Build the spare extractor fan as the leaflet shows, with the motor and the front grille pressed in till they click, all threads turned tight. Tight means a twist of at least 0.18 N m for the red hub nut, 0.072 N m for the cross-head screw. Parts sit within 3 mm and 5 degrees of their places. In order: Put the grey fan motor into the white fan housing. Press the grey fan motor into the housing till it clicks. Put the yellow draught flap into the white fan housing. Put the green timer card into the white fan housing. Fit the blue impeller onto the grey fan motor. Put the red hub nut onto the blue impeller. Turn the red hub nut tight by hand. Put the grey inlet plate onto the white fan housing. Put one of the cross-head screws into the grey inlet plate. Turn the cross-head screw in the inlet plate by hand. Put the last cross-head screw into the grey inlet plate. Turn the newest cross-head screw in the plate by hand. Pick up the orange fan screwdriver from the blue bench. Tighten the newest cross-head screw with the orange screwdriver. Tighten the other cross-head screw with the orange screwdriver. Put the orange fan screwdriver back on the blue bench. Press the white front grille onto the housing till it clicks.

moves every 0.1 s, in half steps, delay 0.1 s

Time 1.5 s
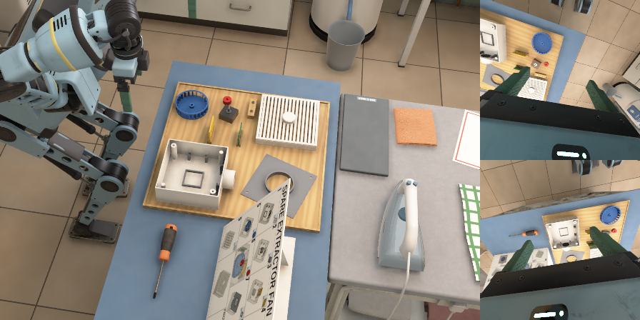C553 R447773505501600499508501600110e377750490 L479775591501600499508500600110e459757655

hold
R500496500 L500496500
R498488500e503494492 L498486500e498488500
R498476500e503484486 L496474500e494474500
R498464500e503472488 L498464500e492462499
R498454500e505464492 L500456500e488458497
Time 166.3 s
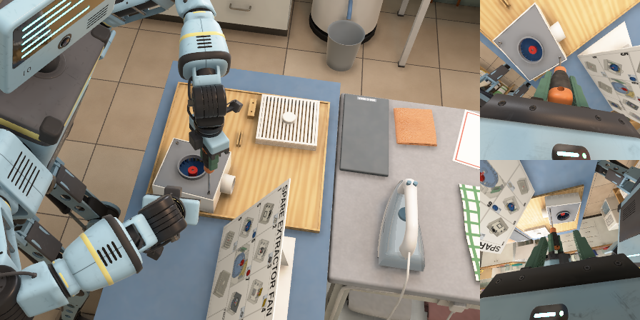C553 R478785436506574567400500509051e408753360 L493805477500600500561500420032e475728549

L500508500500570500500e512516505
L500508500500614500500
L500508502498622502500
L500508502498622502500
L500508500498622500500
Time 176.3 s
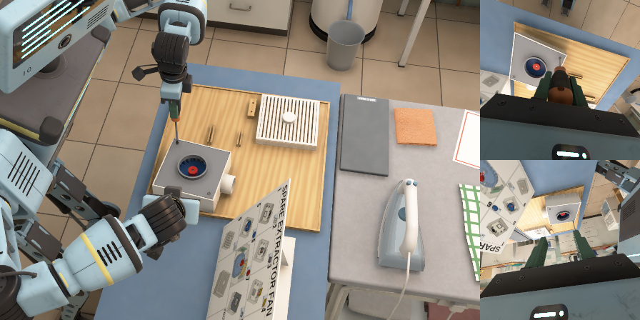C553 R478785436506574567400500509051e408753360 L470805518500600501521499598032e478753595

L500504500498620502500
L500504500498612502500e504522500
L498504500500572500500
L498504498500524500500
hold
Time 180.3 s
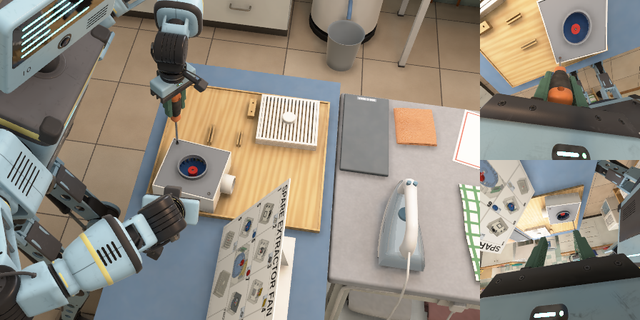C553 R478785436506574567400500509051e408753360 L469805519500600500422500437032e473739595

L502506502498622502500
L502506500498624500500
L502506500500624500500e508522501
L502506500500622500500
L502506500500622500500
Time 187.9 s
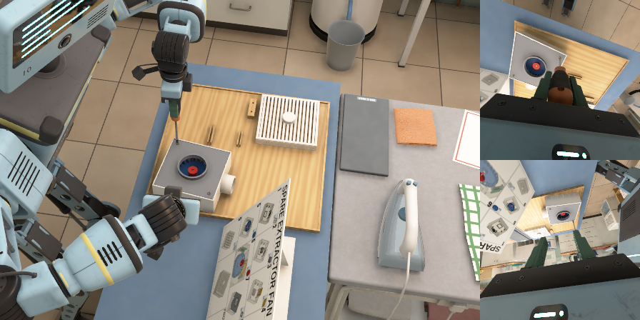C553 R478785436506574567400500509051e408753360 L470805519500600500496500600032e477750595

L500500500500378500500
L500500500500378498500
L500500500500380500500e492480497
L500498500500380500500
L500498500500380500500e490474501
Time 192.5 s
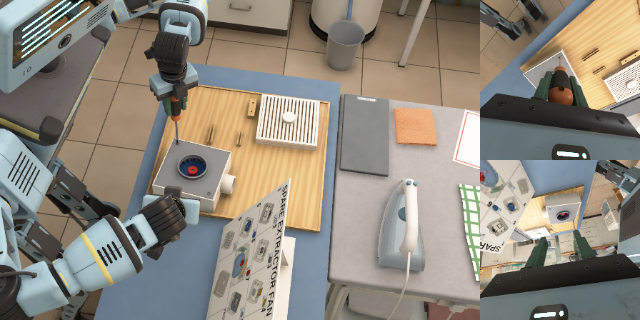C553 R478785436506574567400500509051e408753360 L470805519500600500581500559032e478755595

L502498500500380500500e494478504
L500500500500380500500
L500500500500378500500e492476501
L500500500500380500500
L500498500500380500500
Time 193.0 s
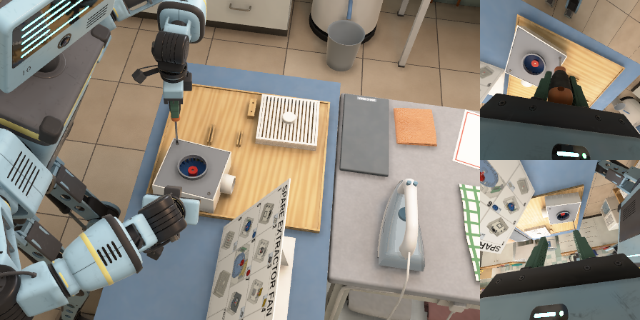C553 R478785436506574567400500509051e408753360 L470805519500600500484500599032e476749595

L500500500500378500500e492478499
L500500502500380500500
L500500500500380498500
L500500500502380500500e494480496
L500500500502380500500
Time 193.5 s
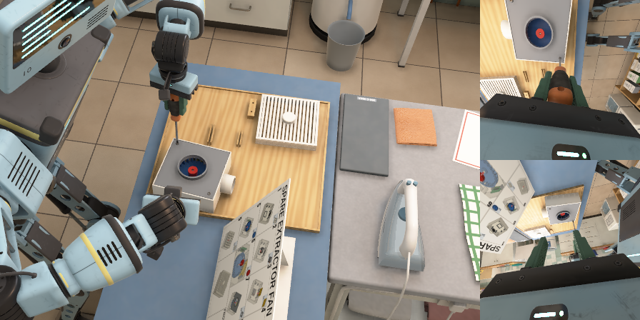C553 R478785436506574567400500509051e408753360 L470805519500600499404501529032e475744596

L500498500500380500500e490476497
L500500502500378498500
L500498500500380498500e490476497
L498500500500380500500
L500500500500380500500e488472495
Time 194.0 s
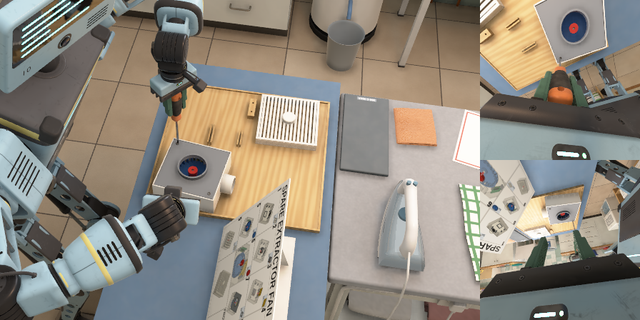C553 R478785436506574567400500509051e408753360 L470805519501600500432500426032e472738595

L500500500500380500500
L500500500500378500500e487470493
L498506500500380500500
L500510500502398500500
L500510500502480500500
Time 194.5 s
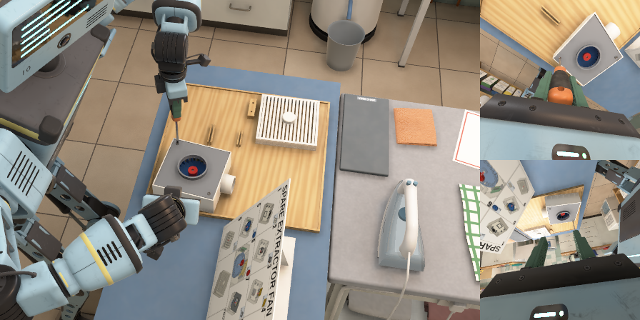C553 R478785436506574567400500509051e408753360 L469805519500600499537499407032e469731594

L500506500500568500500e508516503
L502506502500612500500
L502506502500622500500e511526507
L502506502500624500500
L502506500500624500500
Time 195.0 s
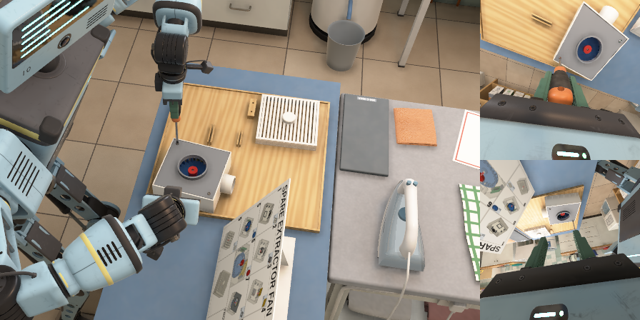C553 R478785436506574567400500509051e408753360 L469806519500600500490500400032e471734594

L502506500500624500500e512528505
L502506500498624500500
L502506500498624500500e507522507
L502506500498622500500
L502506500498622500500
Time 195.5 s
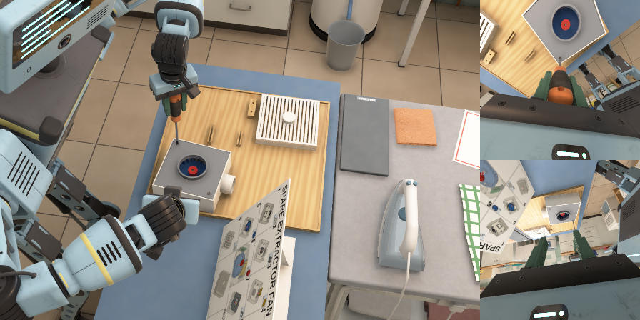C553 R478785436506574567400500509051e408753360 L469806519500600500406500466032e473741595

L502506500500622500500e510528503
L502506500500622500500
L502506500498618500500e504518502
L502506500498596502500
L500506500500570500500
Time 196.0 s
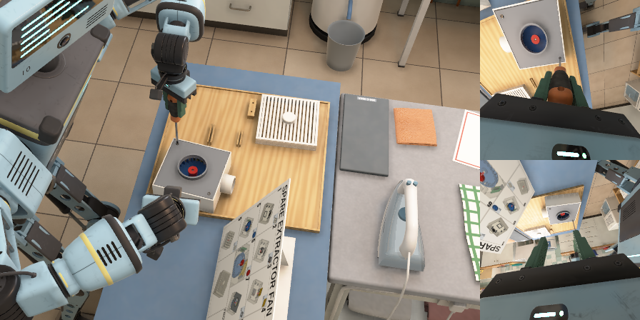C553 R478785436506574567400500509051e408753360 L470806519500600500428500569032e475746595

L500506500500558500500
L500506500500556500500
L502506500500556500500
L502506500498554502500e500506502
L502506500498556502500
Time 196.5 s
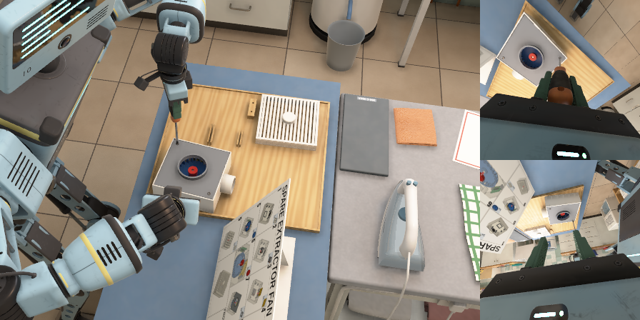C553 R478785436506574567400500509051e408753360 L470806519501600500476500597032e477749595

L500506500500552500500
L500506500500542500500
L500500500500498500500
L500500500500484500500
hold
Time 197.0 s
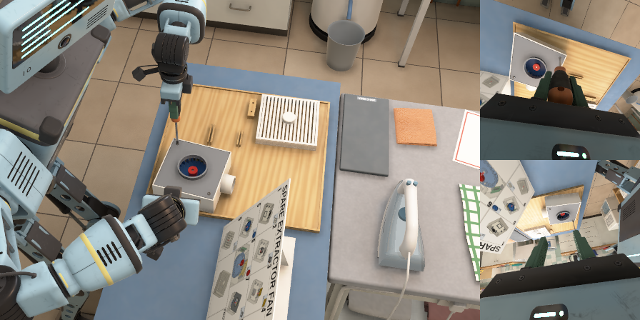C553 R478785436506574567400500509051e408753360 L470806519500600500506500600032e477750595

hold
hold
L500502500500534500500
L500502500500560500500e502508502
L502504500500546500500
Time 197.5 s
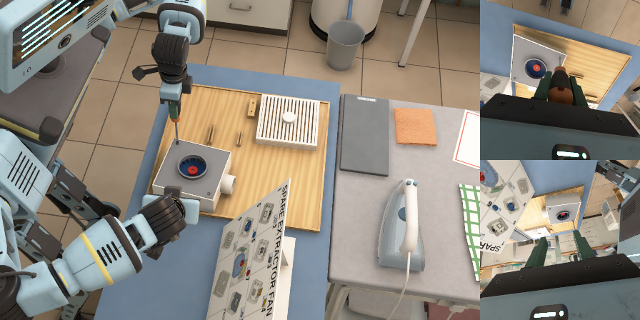C553 R478785436506574567400500509051e408753360 L470806519500600500519500598032e477751595

hold
hold
hold
L500500502500492500500
L500494502500486500500
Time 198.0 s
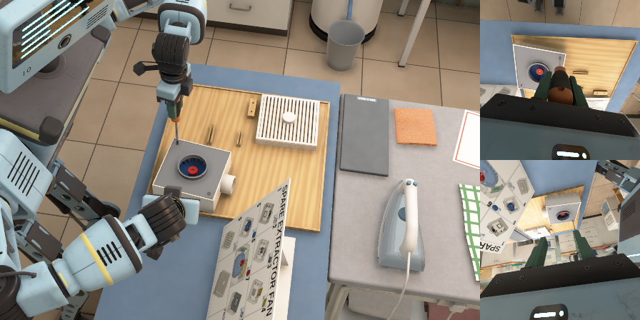C553 R478785436506574567400500509051e408753360 L470806519500600500531500595032e477751595

L500480500500488500500
L500470498500494500500
L503476486496488500500
L504488470490476503500
L509494445481456507500e507498483
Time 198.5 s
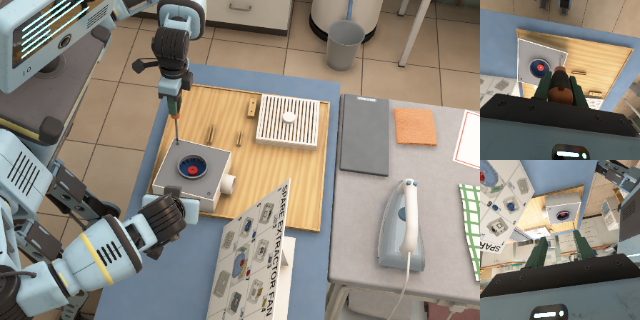C553 R478785436506574567400500509051e408753360 L470801517500600498519502598032e477749595

L512496421473438512500e510500477
L514498403468426518500e515506469
L517502395466418523500e517512467
L517504391466416529500e517518467
L517504391465418535500e517524461
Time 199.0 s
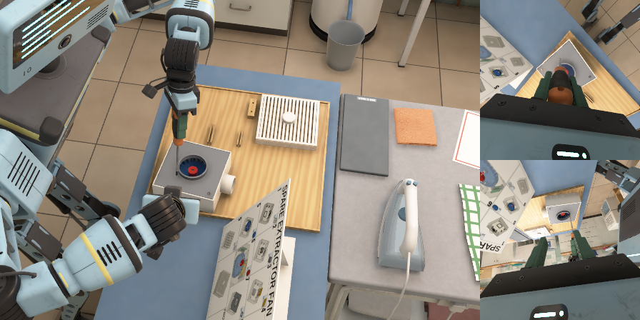C553 R478785436506574567400500509051e408753360 L474800493495595470456525586032e480750588

L517502389466420543500e517526461
L517502393468424548500
L516504399470430548500
L515500409471438542500
L512500431477452532500
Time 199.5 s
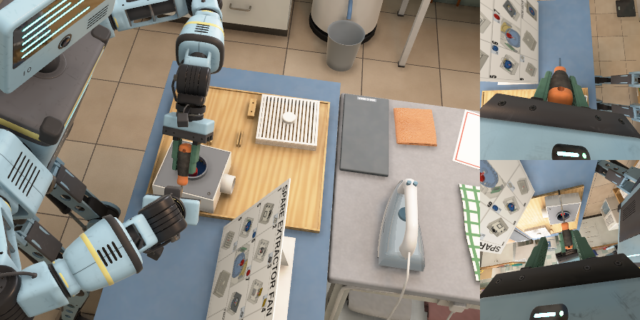C553 R478785436506574567400500509051e408753360 L479801465491578438405512528032e485757577

L508500454484468523500
L504500478491484511500
hold
hold
hold
hold
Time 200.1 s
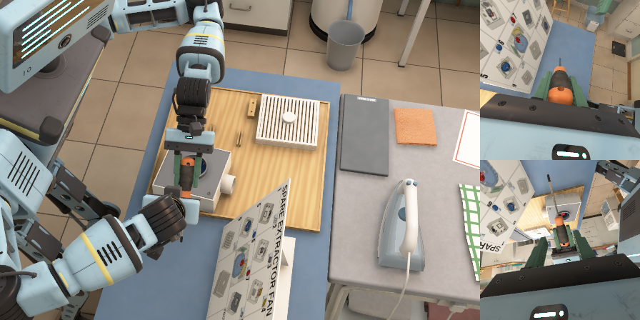C553 R478785436506574567400500509051e408753360 L480801457494571429400500508032e486760572

R503518516
R505538537
R506556555
R509566561
R507566561
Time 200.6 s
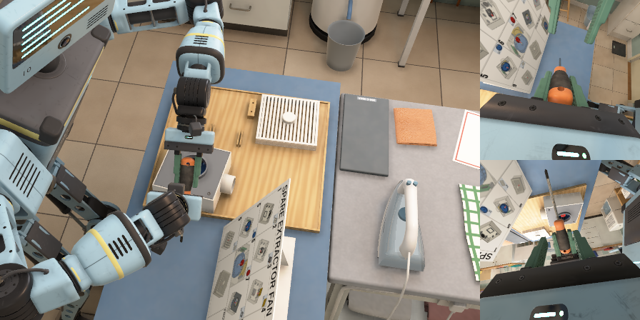C553 R479794445505574567400500509051e412754362 L480801457494571430400500508032e486760572

R506556551
R503540536
R500524522
R501510510
hold
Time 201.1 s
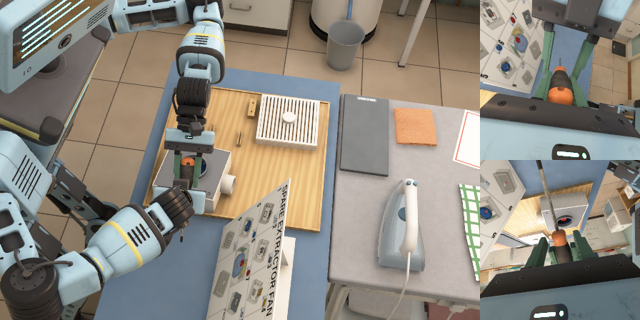C553 R480805456505574567400500509051e420756365 L480801457494571430400500508032e486760572

hold
R500500500498500500464
hold
R498500500500500500500
hold
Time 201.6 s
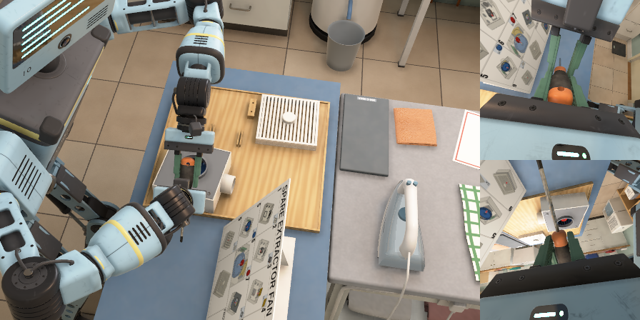C553 R480806456506574567400500509027e421755366 L480801457494571429400500508032e486760572

hold
hold
L500500500500500500526
hold
hold
hold
